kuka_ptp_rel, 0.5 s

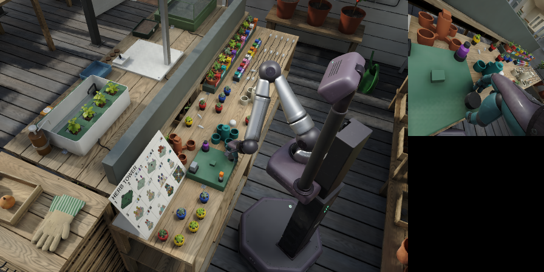R joints -2 52 51 135 72 -69 -27, 344 181 70, 0 0 -100, 95 -30 0, 55, tips 15 12 124, 24 81 125, 7 82 125, -10 40 66, -22 39 59. Torso joints 703. Base. Camera -344 1018 1461, 48 -44 -75, -65 -76 3

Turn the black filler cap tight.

PTP_REL {A1 21.29, A2 -3.57, A3 -4.44, A4 0.71, A5 -47.90, A6 38.87, A7 -26.19}
GRIP(54.8)
